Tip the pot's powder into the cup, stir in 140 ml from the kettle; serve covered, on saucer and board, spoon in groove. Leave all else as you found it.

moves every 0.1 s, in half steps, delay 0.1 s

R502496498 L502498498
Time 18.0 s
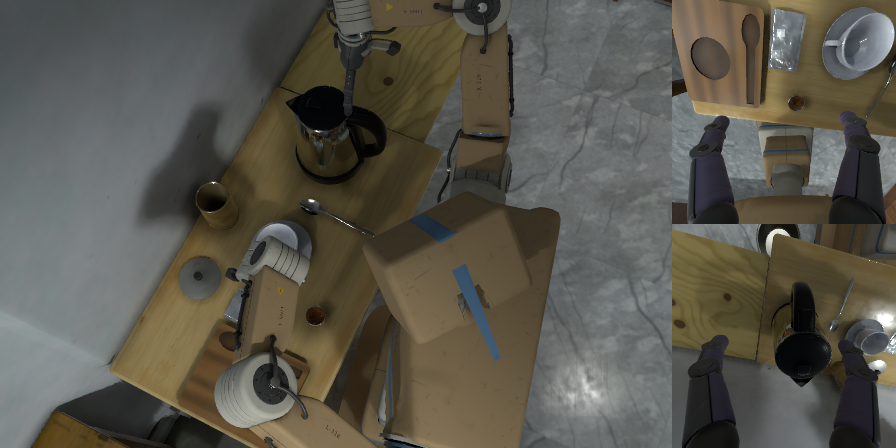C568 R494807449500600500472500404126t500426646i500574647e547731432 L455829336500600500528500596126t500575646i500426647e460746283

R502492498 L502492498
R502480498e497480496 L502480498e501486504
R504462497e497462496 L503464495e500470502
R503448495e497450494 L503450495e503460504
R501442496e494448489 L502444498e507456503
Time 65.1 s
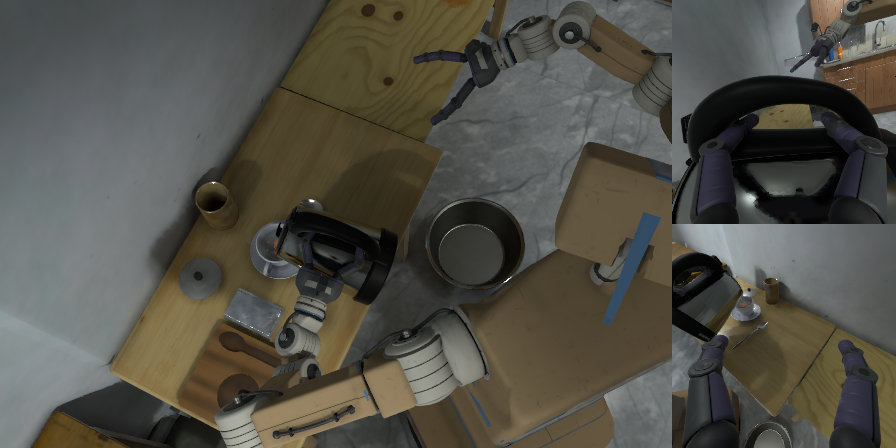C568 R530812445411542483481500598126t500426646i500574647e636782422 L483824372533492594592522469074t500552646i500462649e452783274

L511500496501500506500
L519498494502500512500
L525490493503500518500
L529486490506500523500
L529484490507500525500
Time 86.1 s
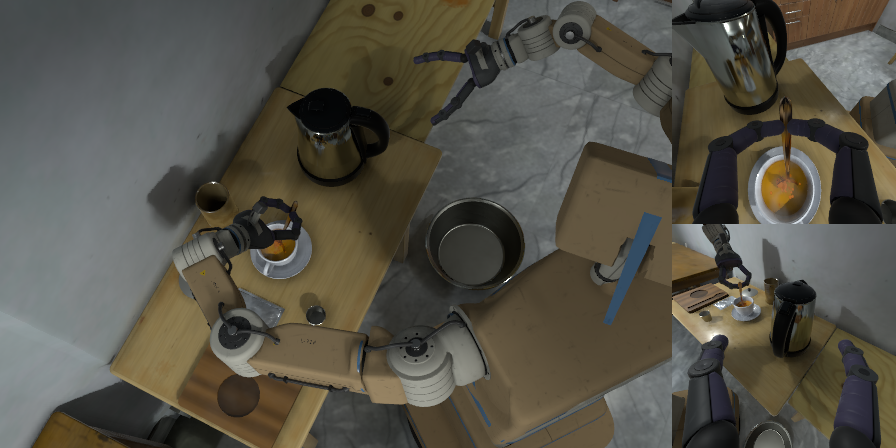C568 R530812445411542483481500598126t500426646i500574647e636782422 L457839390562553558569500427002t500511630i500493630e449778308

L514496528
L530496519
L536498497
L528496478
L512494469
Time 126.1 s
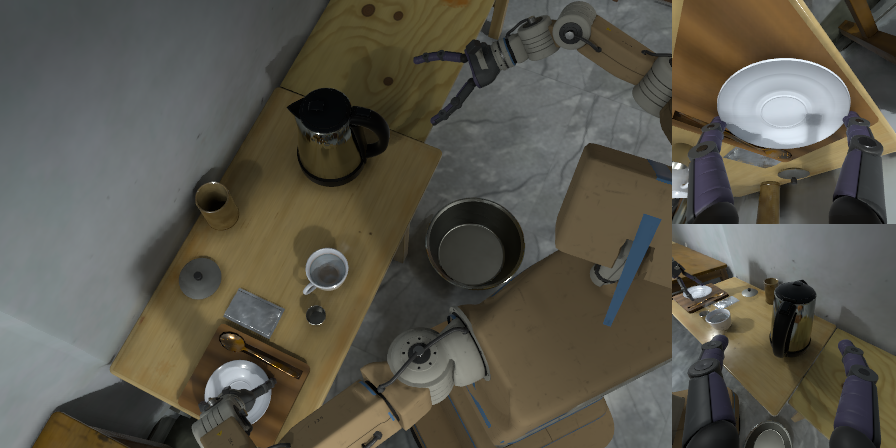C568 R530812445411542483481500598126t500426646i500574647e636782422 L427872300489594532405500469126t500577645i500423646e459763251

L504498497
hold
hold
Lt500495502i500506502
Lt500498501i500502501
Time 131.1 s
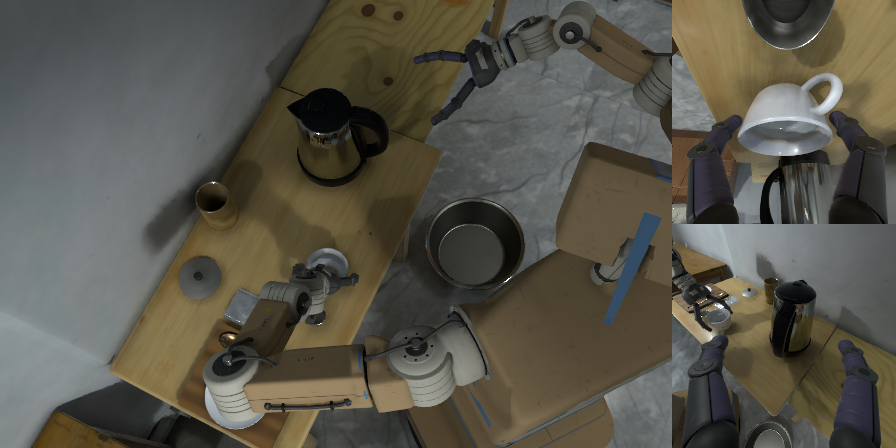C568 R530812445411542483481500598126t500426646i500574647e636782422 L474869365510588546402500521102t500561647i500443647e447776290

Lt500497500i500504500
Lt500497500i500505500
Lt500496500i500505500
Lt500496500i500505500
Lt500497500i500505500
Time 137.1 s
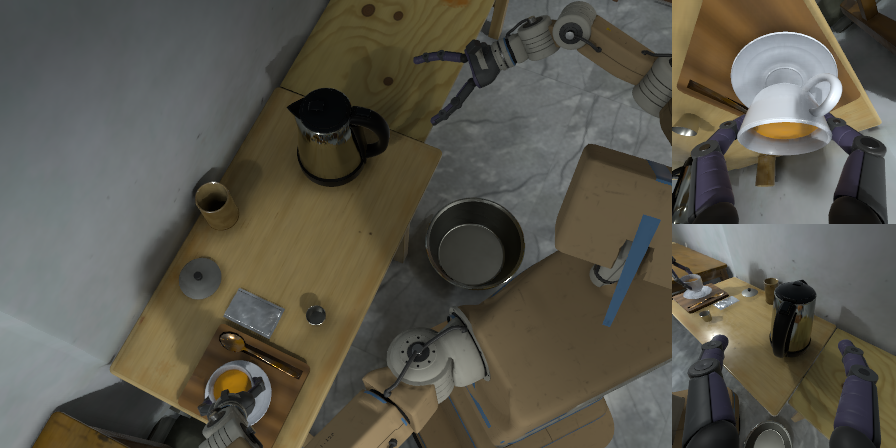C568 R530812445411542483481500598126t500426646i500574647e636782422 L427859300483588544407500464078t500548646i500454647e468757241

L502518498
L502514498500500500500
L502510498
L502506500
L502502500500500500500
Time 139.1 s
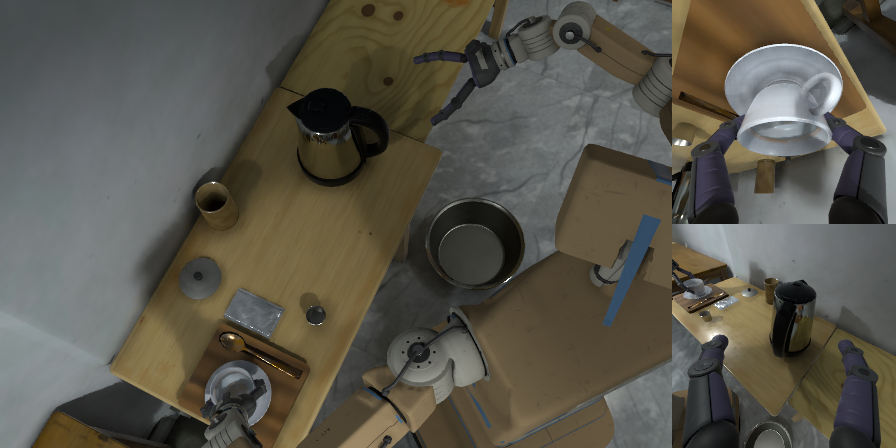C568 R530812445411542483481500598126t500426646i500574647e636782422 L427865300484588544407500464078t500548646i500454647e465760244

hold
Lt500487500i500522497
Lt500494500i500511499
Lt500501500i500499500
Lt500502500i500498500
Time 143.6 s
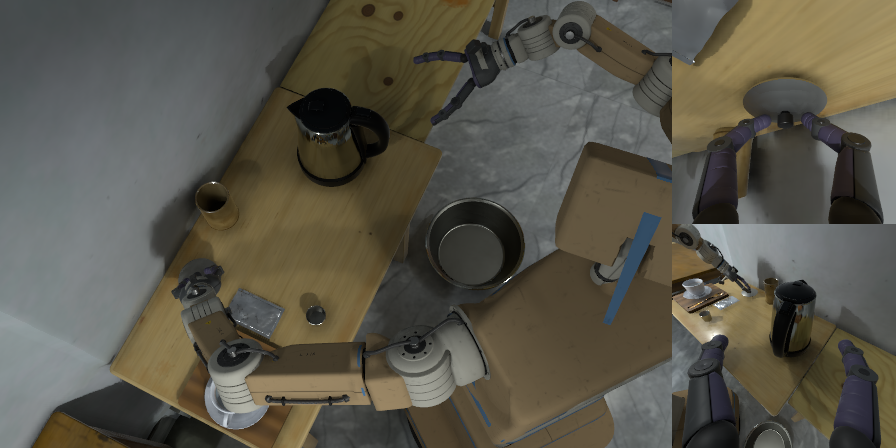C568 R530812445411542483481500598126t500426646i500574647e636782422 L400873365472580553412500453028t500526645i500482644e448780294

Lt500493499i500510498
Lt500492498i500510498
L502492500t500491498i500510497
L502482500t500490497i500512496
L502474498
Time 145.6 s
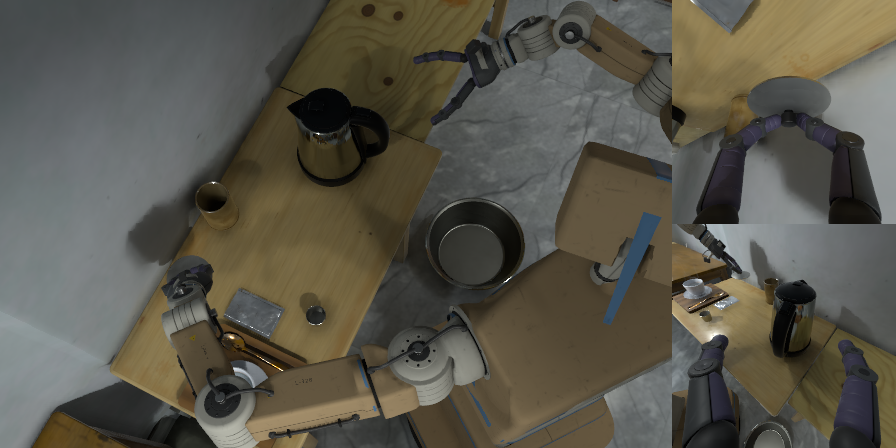C568 R530812445411542483481500598126t500426646i500574647e636782422 L404846357474580554409500458013t500521645i500491644e448766275

L538496413500518500500
Re494500499 L540498411500518498500e532488433
L542498411500518498500
L540496413502516500500
L540498409500516500500
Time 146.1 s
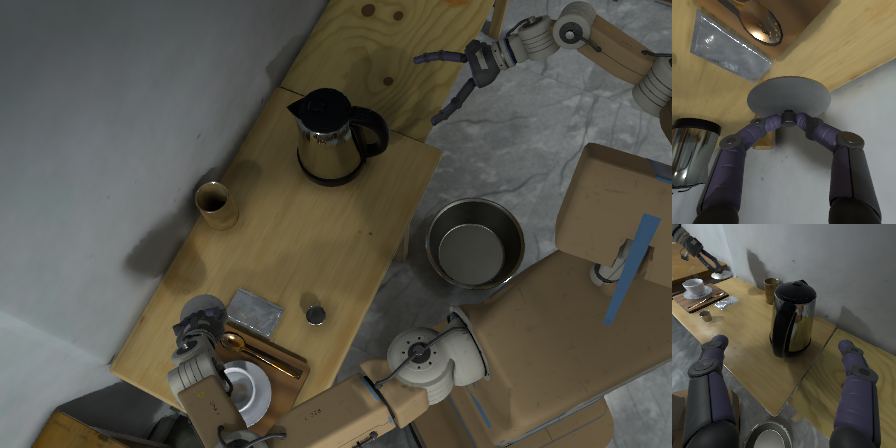C568 R530812445411542483481500598126t500426646i500574647e636782422 L414846334483580558404500471013t500521645i500491644e456761255

L538498411500518498500
L538498411500518498500
L538498413500516500500
L538498419500514500500t500489497i500515493e536486467
L530506435500512500500
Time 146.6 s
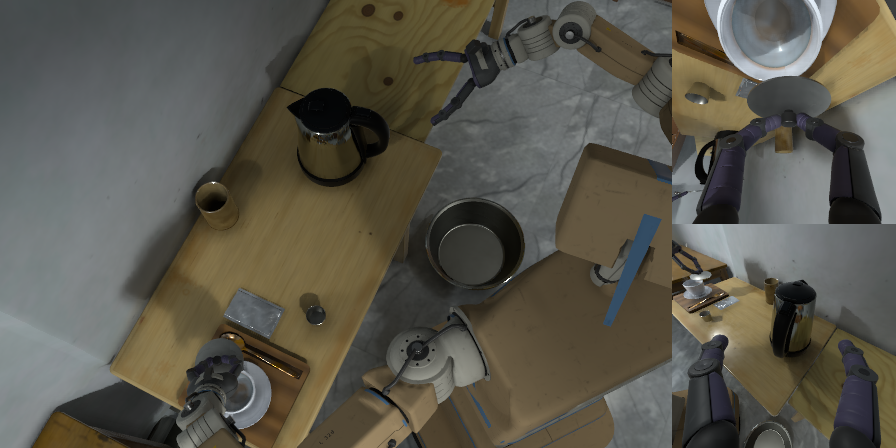C568 R530812445411542483481500598126t500426646i500574647e636782422 L423846310491580559401500486013t500521645i500491644e467755242

L522512453502510500500
L511508473
L504500491
hold
hold
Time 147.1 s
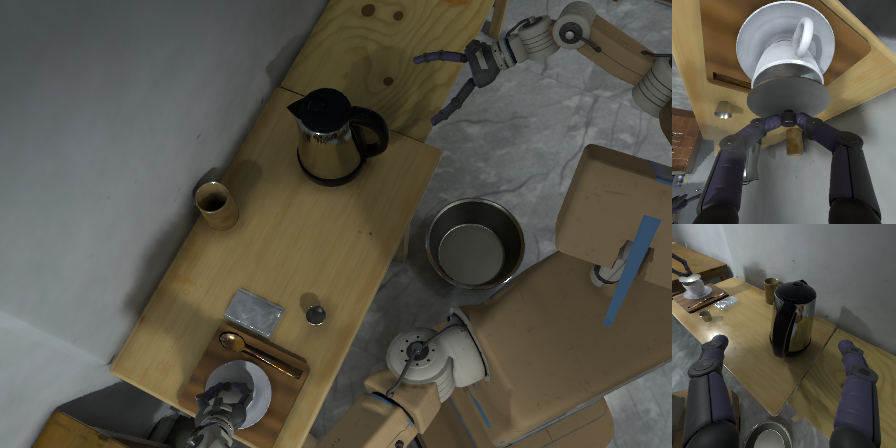C568 R530812445411542483481500598126t500426646i500574647e636782422 L428848300496579561400500493013t500521645i500491644e471754238

L502506500498500500500
L502516498
L502520498
L504518497
L502514500
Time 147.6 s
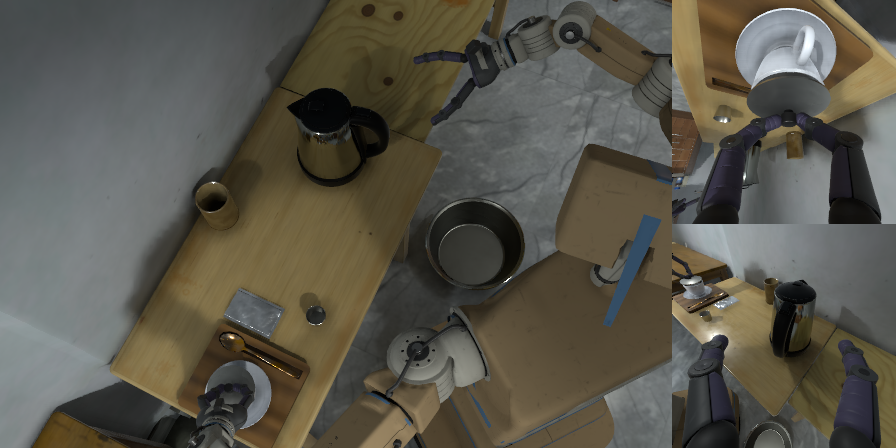C568 R530812445411542483481500598126t500426646i500574647e636783422 L428851300496580560400500493013t500521645i500491644e470755239

L502508500500500500500
L502504500
hold
hold
L504498499t500492497i500511495
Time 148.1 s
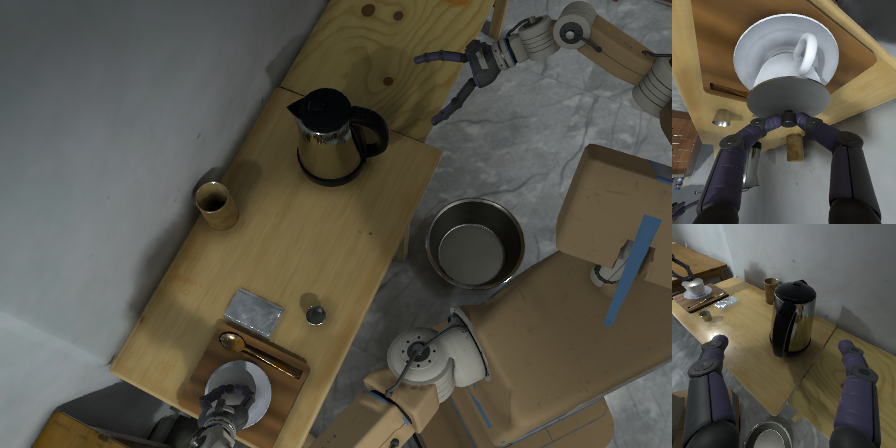C568 R531812445411542483481500598126t500426646i500574647e636783422 L428854300496580560400500493013t500521645i500491644e469757240

Lt500497499i500504498
Lt500501500i500499500
L504496499t500503500i500497500
L503480495t500505500i500495500
L503460493t500514500i500479501
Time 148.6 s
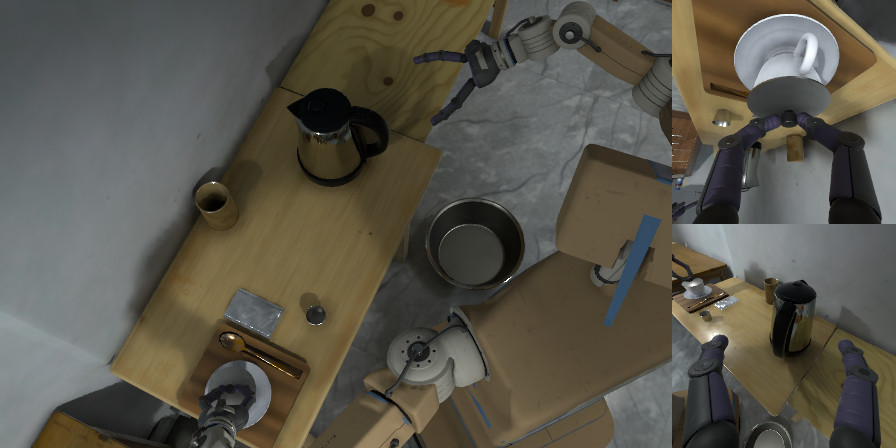C568 R530812445411542483481500598126t500426646i500574647e636783422 L428854300496580560400500493017t500523646i500490644e469757240

L504440489t500511500i500481502
L503426485t500504500i500485502
L504418477
L504416469i500497501
L505420462e536462485
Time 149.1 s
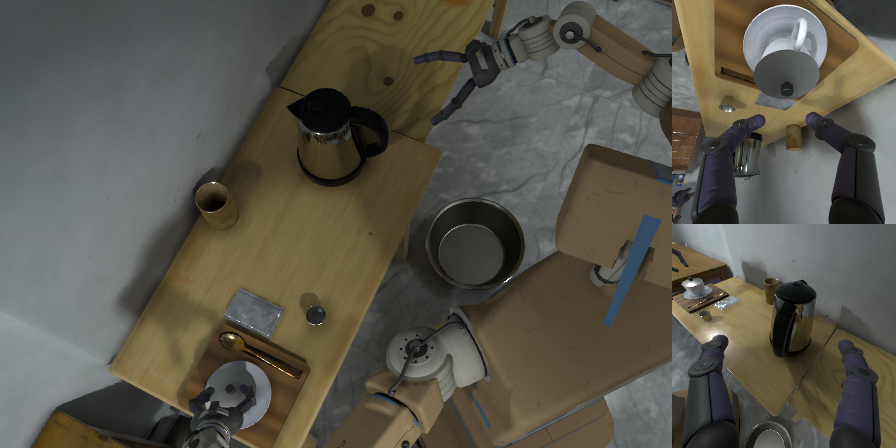C568 R531812445411542483481500598126t500426646i500574647e636783422 L428838296495580559400500493047t500533646i500470646e476748236

L506422458e536464487
L505436462
L503454473
L502474487
hold
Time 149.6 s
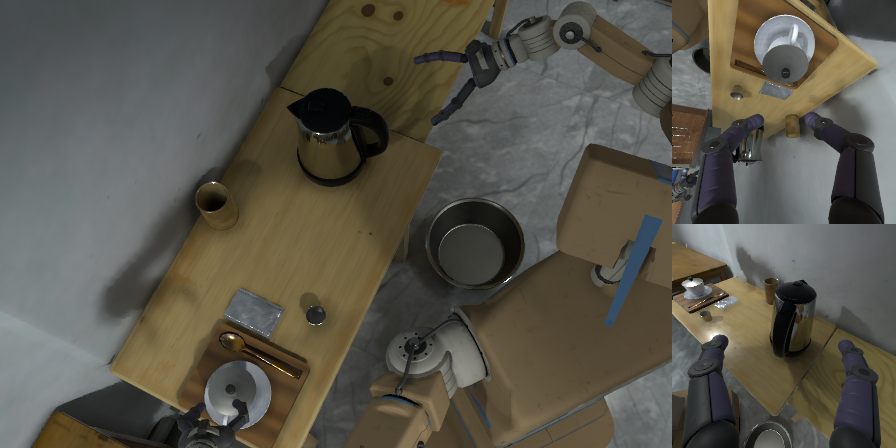C568 R531812445411542483481500598126t500426646i500574647e636782422 L429821287495580560400500493048t500532646i500468647e484738233

hold
hold
hold
hold
hold
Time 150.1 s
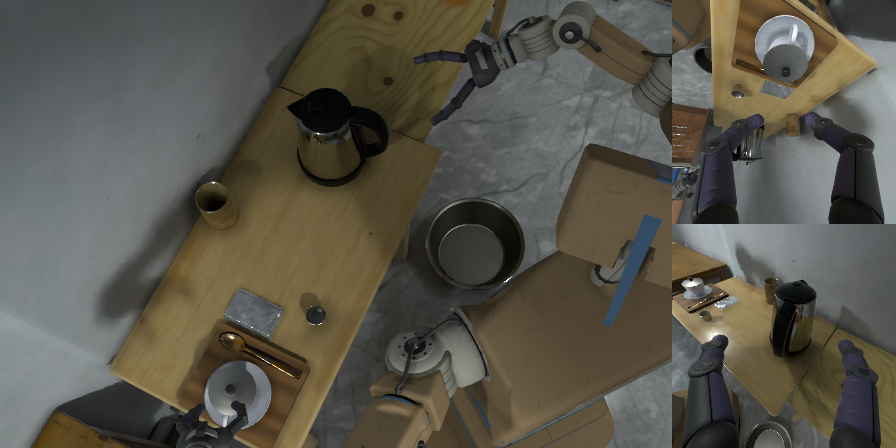C568 R530812445411542483481500598126t500426646i500574647e636782422 L429820286496580560400500493048t500532646i500468647e485738233

hold
hold
hold
hold
hold
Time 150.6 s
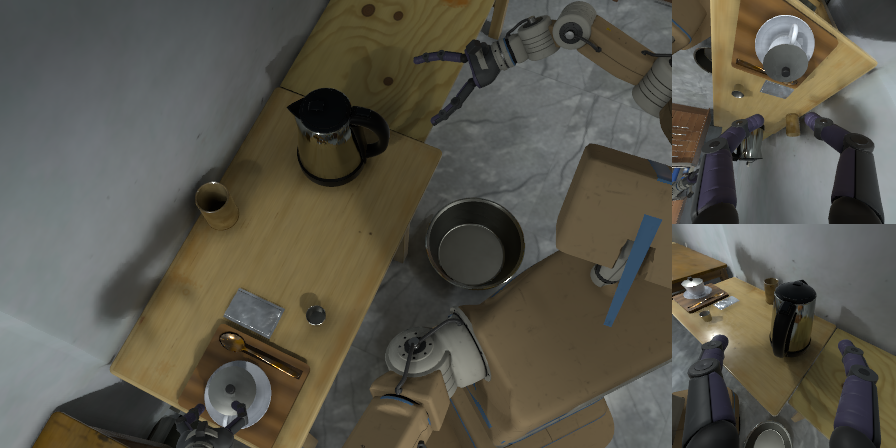C568 R530812445411542483481500598126t500426646i500574647e636782422 L429820286496580560400500493048t500532646i500468647e485738233

hold
hold
hold
hold
hold
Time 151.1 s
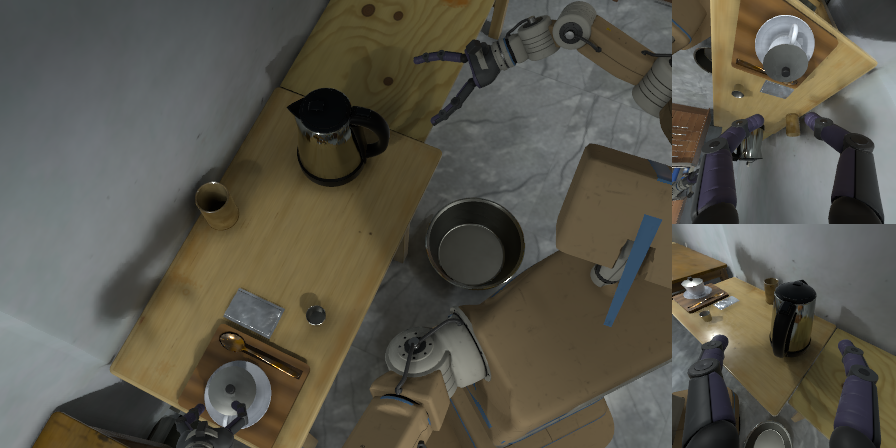C568 R530812445411542483481500598126t500426646i500574647e636782422 L429820286496580560400500493048t500532646i500468647e485738233

done
